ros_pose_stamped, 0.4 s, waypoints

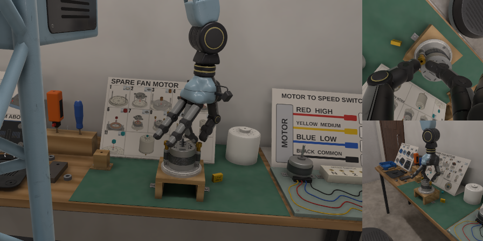R 565 -278 960, -1 0 -100, -66 75 1, 8, tips 0 -16 175, 30 122 159, 0 15 178, -30 123 159. Base. Camera -286 -278 1285, 95 6 -32, 9 -99 6
pose: {position: {x: 0.5654, y: -0.2777, z: 0.9603}, orientation: {x: 0.355, y: -0.935, z: -0.002, w: 0.005}}
gripper: {position: 0.0083}
thumb: {thumb_x: 0.0000, thumb_y: -0.0165, thumb_z: 0.1753}
index: {index_x: 0.0303, index_y: 0.1221, index_z: 0.1594}
middle: {middle_x: 0.0000, middle_y: 0.0152, middle_z: 0.1776}
ring: {ring_x: -0.0303, ring_y: 0.1229, ring_z: 0.1586}
base: {forward: 0.0000, left: 0.0000, turn_left: 0.000}

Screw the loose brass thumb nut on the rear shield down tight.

pose: {position: {x: 0.5656, y: -0.2783, z: 0.9600}, orientation: {x: 0.704, y: -0.710, z: -0.004, w: 0.001}}
gripper: {position: 0.0091}
thumb: {thumb_x: 0.0000, thumb_y: -0.0169, thumb_z: 0.1754}
index: {index_x: 0.0303, index_y: 0.1256, index_z: 0.1560}
middle: {middle_x: 0.0000, middle_y: 0.0156, middle_z: 0.1781}
ring: {ring_x: -0.0303, ring_y: 0.1254, ring_z: 0.1562}
base: {forward: 0.0000, left: 0.0000, turn_left: -0.001}
